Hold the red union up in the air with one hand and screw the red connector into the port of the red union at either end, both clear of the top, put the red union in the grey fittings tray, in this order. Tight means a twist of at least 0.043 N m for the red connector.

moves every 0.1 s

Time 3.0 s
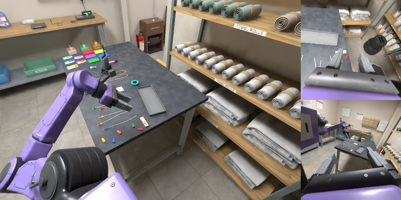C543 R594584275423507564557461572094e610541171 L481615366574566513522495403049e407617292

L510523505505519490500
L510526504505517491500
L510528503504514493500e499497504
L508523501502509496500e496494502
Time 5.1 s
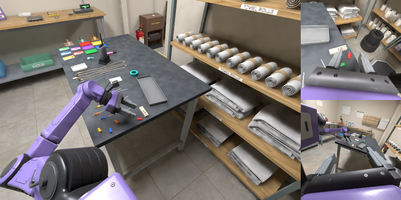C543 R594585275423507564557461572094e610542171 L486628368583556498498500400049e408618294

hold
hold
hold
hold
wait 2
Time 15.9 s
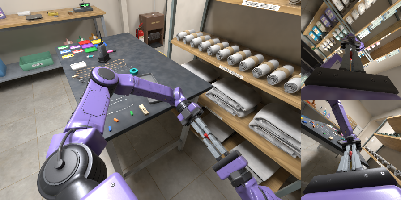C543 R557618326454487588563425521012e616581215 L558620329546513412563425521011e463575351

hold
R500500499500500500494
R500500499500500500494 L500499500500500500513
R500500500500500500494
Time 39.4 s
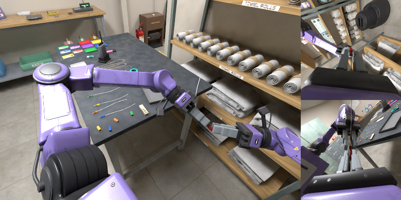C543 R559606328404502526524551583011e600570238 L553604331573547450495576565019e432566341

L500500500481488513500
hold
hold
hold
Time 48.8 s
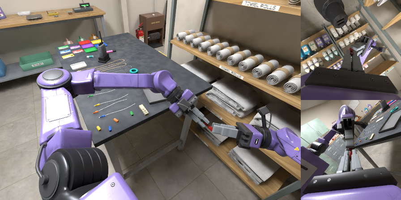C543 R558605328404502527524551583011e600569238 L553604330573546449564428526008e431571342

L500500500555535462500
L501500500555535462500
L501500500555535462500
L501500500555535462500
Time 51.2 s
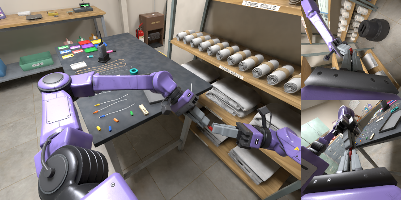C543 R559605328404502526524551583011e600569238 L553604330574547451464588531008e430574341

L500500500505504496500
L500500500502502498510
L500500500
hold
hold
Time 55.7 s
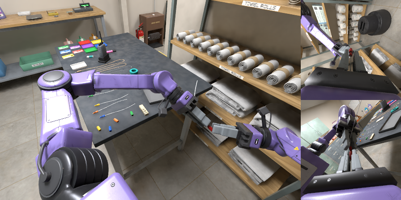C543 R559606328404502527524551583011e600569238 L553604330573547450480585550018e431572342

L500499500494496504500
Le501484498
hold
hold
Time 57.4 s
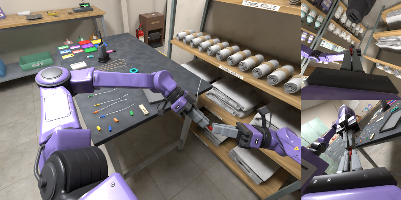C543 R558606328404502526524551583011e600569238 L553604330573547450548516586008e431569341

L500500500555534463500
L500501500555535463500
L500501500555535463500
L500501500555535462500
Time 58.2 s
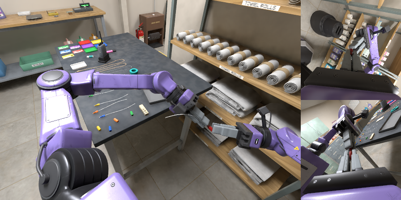C543 R558606328404502526524551583011e600569238 L553604330573546450538411474008e431572341

L500501500555534462500
L500500500556535462500
L500500500555535463500
L500500500555535463500
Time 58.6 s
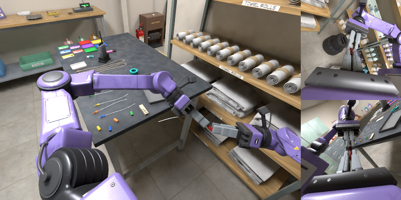C543 R558606328404502526524551583011e600569238 L553604330573546450481443420008e431573341

L500501500555535463500
L500501500555535462500
L500501500555535462500
L500500500555535462500
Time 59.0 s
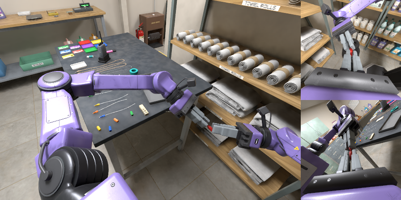C543 R558606328404503527524551583011e600569238 L553604330573546450438516423008e431573341

R500499500 L500500500555535463500
L500500500555535463500
L500500500554534464500
L500501500543528471500
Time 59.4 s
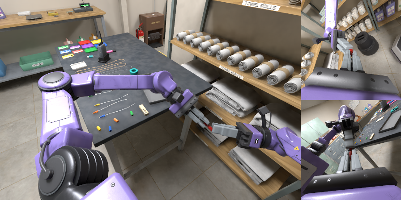C543 R558605328404502527524551583011e600569238 L553604330573546450439577481008e431573341

L500501500529519480500
L500501500517511489500
L500500500512507492500
L500500500510506494500
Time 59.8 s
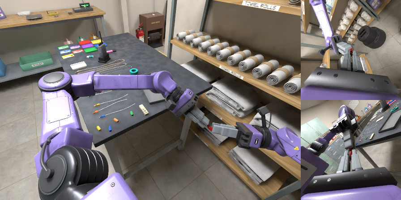C543 R558606328404502527524551583011e600569238 L553604330573546450450587508008e431574342

L500500500510506494500
L500501500510506494500
L500501500510507493500
L500501500510507493500
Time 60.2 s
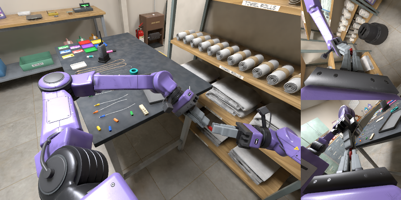C543 R558606328404502527524551583011e600569238 L553604330573546450457588519008e431574342

L501500499510507494500
Re501501500 L501500499510506494500e500508501
L500500500507504496500
L500501500504502497510
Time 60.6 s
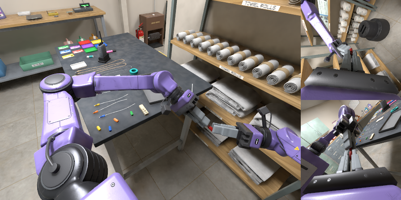C543 R559605328404502527524551583011e600569238 L553604330573547450465588532008e431575342

hold
L500500500500500501500
L500500500486491510500
L500500500468480522500
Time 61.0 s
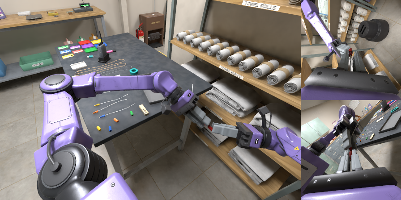C543 R558605328404502527524551583011e600569238 L553605330573547450461588525018e431576342

L499500500453470532500
L499499500447466536500
L499499500445464537500
L500500499445464538500
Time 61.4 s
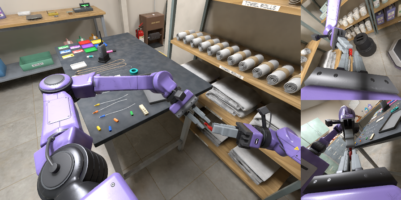C543 R558605328404502527524551583011e600569238 L553604330573546450433559456018e431575342

L500499500445464538500
L500500500445465538500
L500500500445465537500
L500500500445465537500
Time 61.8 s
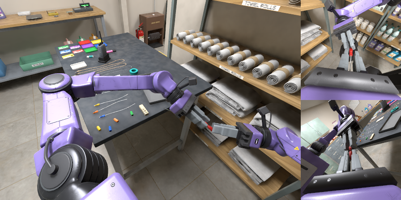C543 R558605328404502527524551583011e600569238 L553605330573547450450487414018e431575341

L500500500445465537500
L500499500445465537500
L500500500445465538500
L500500500445465538500
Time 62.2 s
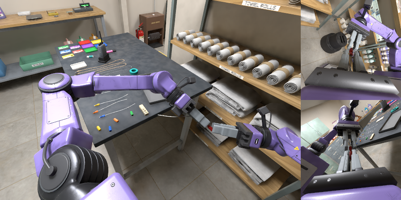C543 R558605328404502527524551583011e600569238 L553604330573546450503424435018e431575341

L500500500445465538500
L500500500445465538500
L500500500446465537500
L500500500445465538500
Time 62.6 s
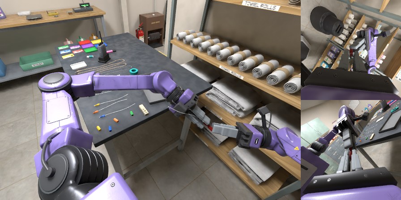C543 R558605328404502527524551583011e600569238 L553604330573547450554416502018e431574341

L500500500445465537500e499502501
L500500500445465538500
L500500500445465538500
L500500500445465538500
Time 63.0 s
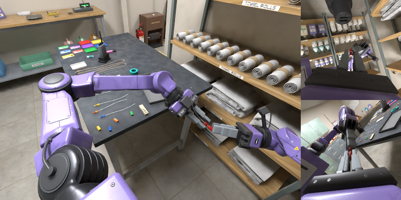C543 R558605328404502527524551583011e600569238 L553605330573547450568459561018e431575341

L500500499445465537500
L500500499445465537500
L500500500445465537500
L500499500446466537500
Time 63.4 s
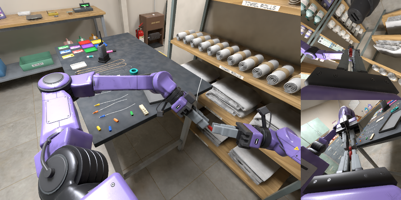C543 R558605328404502527524551583011e600569238 L553604330574546451537534587018e430574341

L500500500457473530500
L500500500472482520500
L500500500484490511500
L500500500490493507500
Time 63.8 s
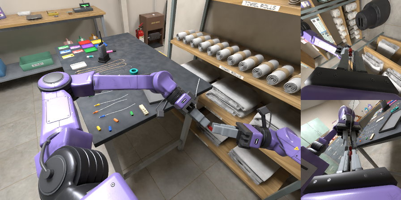C543 R558605328404502527524551583011e600569238 L553605330573547450499573568018e431574341

L500500500491494506500
L500500500491495506500
L500500500491495506500
L500500500491495506500
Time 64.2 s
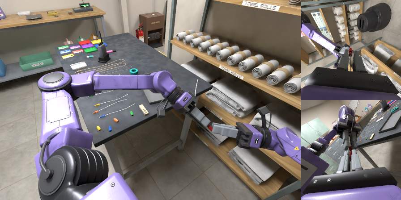C543 R558605328404502527524551583011e600569238 L553605330573547450490579560018e431574341

L500500499491494506500
L501500499491494506500
L501500498491495506500e502492500
L501500498491495506500e504483500
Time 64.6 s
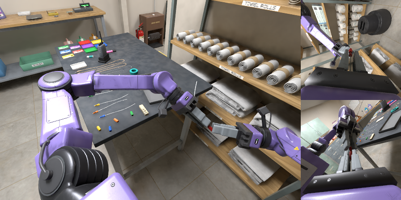C543 R558606328404502527524551583011e600569238 L553605330573547450481584550018e431573341

L500499500493496505500e504474499
hold
L499500502499498501500
hold
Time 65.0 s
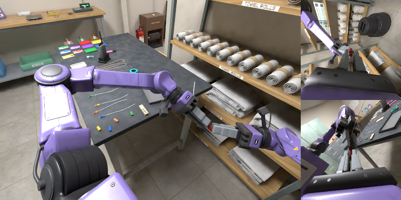C543 R558606328404502527524551583011e600569238 L553605330573547450476586545018e432567341

hold
hold
L500500500500500500482
hold
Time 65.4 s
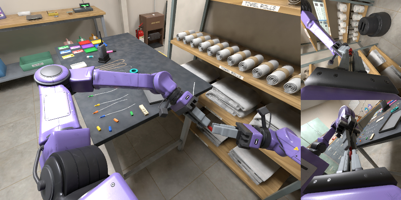C543 R558606328404502527524551583011e600569238 L553605330573547450476586545008e431567341

hold
L500500500
L500500500510506494500
L500500500527517482500
L500500500543527471500
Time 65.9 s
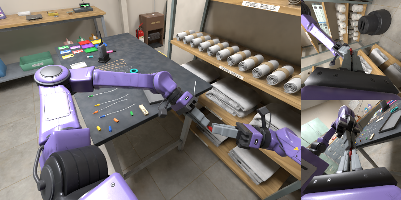C543 R558606328404502527524551583011e600569238 L553605330573547451485582555008e431568341

L500500500552532465500
L500500500555534463500
L500500499556534463500
L500500499556534463500
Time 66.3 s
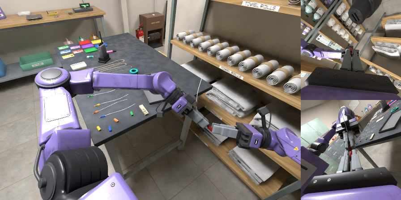C543 R558606328404502527524551583011e600569238 L553605330574546451538530587008e431570341

L500500499556534463500
L500501499556534463500
L500501500556534463500
L500501500556534463500
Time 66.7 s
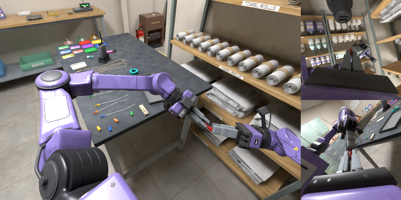C543 R558606328404502526523551583011e600569238 L553605330575545452566455560008e430572341

L500500500556534463500
L500500500556534463500
R500500501500500500500 L500501499556534463500
L500501500556534462500
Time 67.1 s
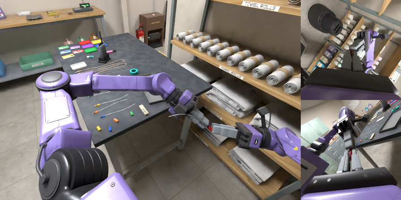C543 R558606328403502526523551583011e600569238 L553605330575545451546412490008e430573341

L500501500556534462500
R501499500 L500501500556535463500
R501499500 L500501499556534463500
L500501500556534463500
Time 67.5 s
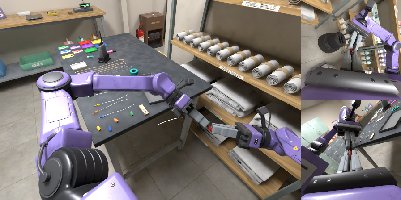C543 R558606328403502526524551583011e600569238 L553605330575544450492432427008e430573341

L500501500556534463500
L500501500556534463500
L500501500556534463500
L500501500556534463500
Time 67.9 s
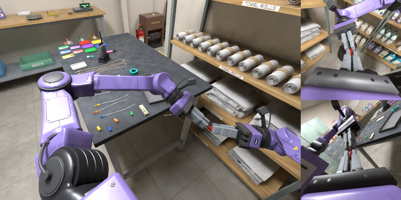C543 R558606328403503526524551583011e599569239 L553605330574544450448491415008e431573341

L500501500556535463500
R500499500 L500501501556535463500
L500501501556535463500
L500501500548529468500
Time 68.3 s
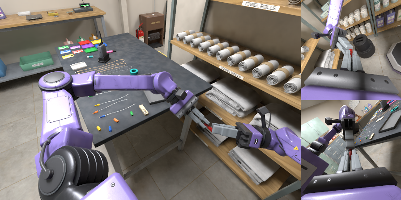C543 R558606328404503526524551583011e600569238 L553605330573546449435569468008e431573342

L500500500533520478500
L500501500518511488500
L500501500510506494500
L500501500508504495500
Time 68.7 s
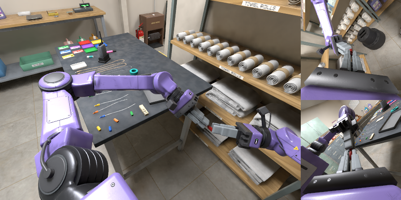C543 R559606328404502526524551583011e600569238 L553605330573546450448586503008e431574342

L500500500507504495500
L500500500507504496500
L500500500507504496500
L500501500507504496500
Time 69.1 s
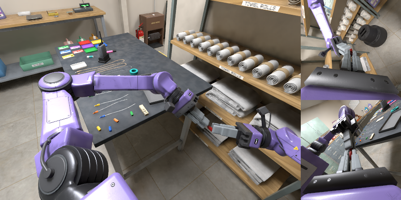C543 R558606328404502526524551583011e600569238 L553605330573546450453588513008e431574342

L500501500507505495500
L500500500507505495500
L500500500507505496500
L500500500507504496500
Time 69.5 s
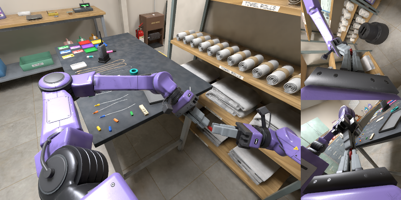C543 R558606328404502526524551583011e600569238 L553605330573546450459589522008e431574342

L501500500507504496500
Re500500500 L501500499507504495500e500508500
Re500500500 L500500500507504495500e500512500
L500501500505503496500
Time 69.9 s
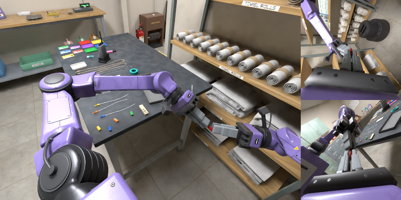C543 R559605328404502526524551583011e600569238 L554605330573546450465588532008e431575342

L500500501503502498510
hold
L500500500
hold
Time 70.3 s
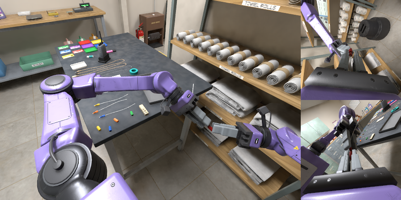C543 R558605328404502526524551583011e599569238 L553605330573547450468588535018e431576342

L500500500498498501500
L500500500484490510500
L500500500467480521500
L499500500454472531500
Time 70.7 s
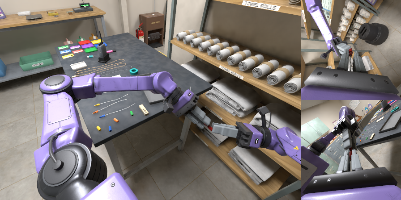C543 R558605328404502526524551583011e599569238 L553605330574546450452587510018e431576342

L499500500449468535500
L499500500448467535500
L500499500447466535500
L500500500447466535500
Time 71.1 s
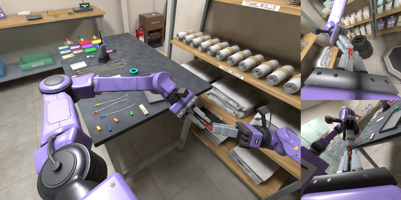C543 R558605328404502526524551583011e600569239 L553605330574546450433547443018e430576341

L500499500447467536500
L500500500447467536500
L500500500447468536500
L500500500447467535500
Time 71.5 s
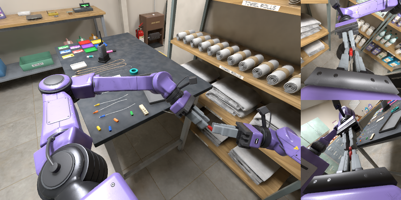C543 R558605328404502526524551583011e599569238 L553605330574546450457476413018e430576341

L500500500447467535500
L500500500447467535500
L500500500447467536500
L500500500447468536500
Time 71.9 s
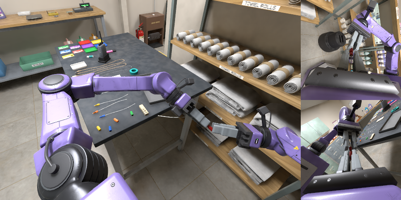C543 R558605328404502526524551583011e599569238 L553605330574545451502425434018e430576341

L500500500447468536500e499502501
L500500500447468535500
L500500500447467536500
L500499500448467536500
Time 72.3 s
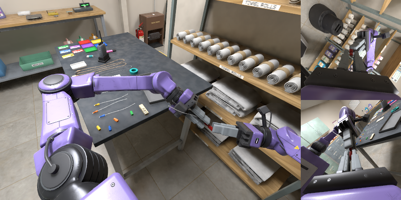C543 R558605328404502526524551583011e600569238 L553604330574545450555417507018e430575341

L500500499448467536500
L500500499447468535500
L500500500447467535500
L500500500447467535500
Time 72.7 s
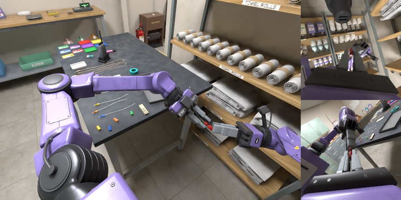C543 R558605328404502526524551583011e600569238 L553604330574545451566460563018e430575341

L500500500449469535500
L500500500462477525500
L500500500479488514500
hold
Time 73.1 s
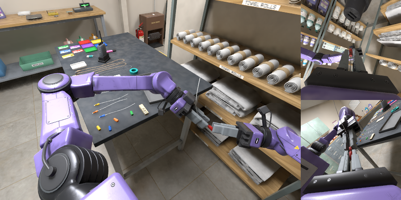C543 R558605328404502526524551583011e599569238 L553604330574545451547516586018e430575341

hold
L500500500500500500500
hold
L500500500500500500493
hold
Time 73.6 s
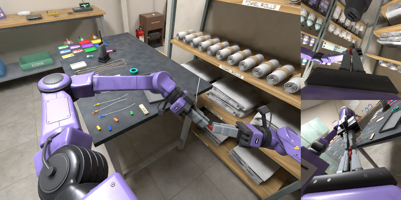C543 R558605328404502526524551583011e600569238 L553604330574545451547517586011e430575341

L500500499500500500496
hold
L500500500502501499500
L500500500517510489500
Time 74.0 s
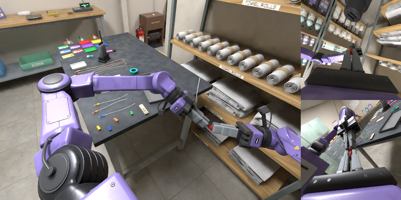C543 R558605328404502526524551583011e600569238 L553604330574546451548516586008e430575341

L500500500534521478497
L500500499549531468500
L500500499555534464500
L500500499556535463500
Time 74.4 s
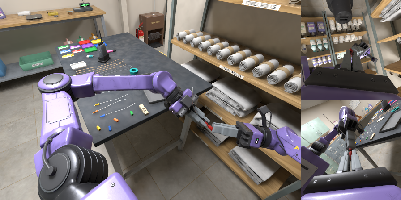C543 R558605328403502526523551583011e600569238 L553604330574546451567454558008e430575341

L500500499556535463500
L500500499556535464500
L500500499557535463500
L500500499557535463500
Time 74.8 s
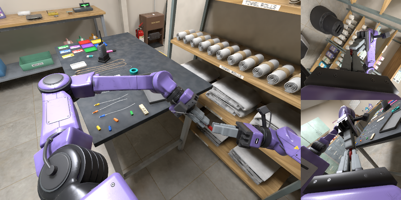C543 R558605328403502526523551583011e599569238 L553604330574547451546412486008e430575341

L500500499557535463500
L500501499556535464500
L500501499556535464500
L500501499557535464500
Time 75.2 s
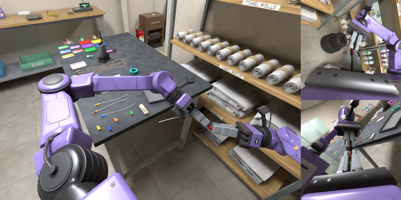C543 R558605328403502526523551583011e599569238 L553604330574547452492435424008e430575341

L499501499557535463500
L499501499557535463500
L499501499557535463500
L500502500557535464500
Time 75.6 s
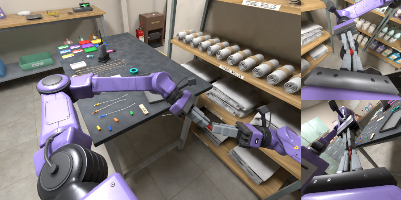C543 R558605328403502526523551583011e599569238 L553604330575546453444506417008e429576341

L500502500557535464500
L500501500557535464500
L500501500557535463500
L500500500557536463504
